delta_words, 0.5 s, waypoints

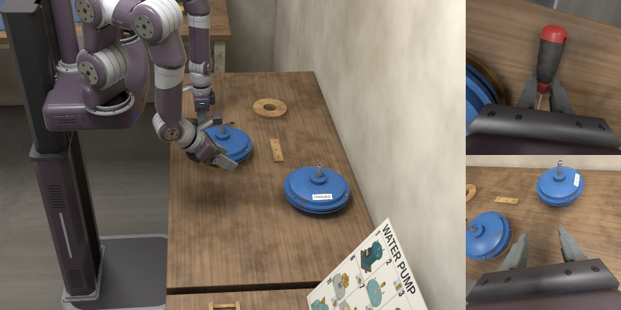R 2 911 1162, 65 70 31, 43 0 -90, 56. L -85 1064 1564, 1 100 0, -11 1 99, 27. Base. Camera 1080, 1 61 79, 100 -2 0

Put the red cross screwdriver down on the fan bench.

R right 0 L down 5 tipaway 0 open 21
